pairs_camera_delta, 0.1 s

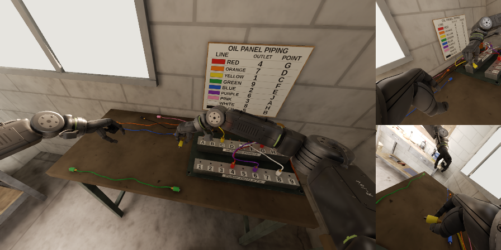R -28 72 589, -22 74 64, -94 -34 7, 5, tips 13 27 104, 13 50 105, 6 37 54, -8 36 48, -18 35 44. L -272 46 536, 47 66 58, -46 75 -48, 17, tips 13 -19 105, 13 -60 105, 5 -36 62, -8 -34 55, -18 -33 50. Base. Head 0 42. Camera 571, 0 -74 -67

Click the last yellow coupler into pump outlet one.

R: position x=+21 y=-13 z=-16 rotation rx=+10.7 ry=-2.6 rz=-1.2 grip=-5 thumb thumb_x=+1 thumb_y=+9 thumb_z=-3 index index_x=+1 index_y=-8 index_z=-2 middle middle_x=+0 middle_y=+0 middle_z=+0 ring ring_x=+0 ring_y=+0 ring_z=+0 little little_x=+0 little_y=+0 little_z=+0 | L: position x=+0 y=+0 z=+0 thumb thumb_x=-1 thumb_y=+0 thumb_z=+0 index index_x=+0 index_y=+0 index_z=+0 middle middle_x=+0 middle_y=-1 middle_z=-1 ring ring_x=+0 ring_y=+0 ring_z=-1 little little_x=+0 little_y=+0 little_z=+0 | base forward=+0 left=+0 turn_left=+0.0
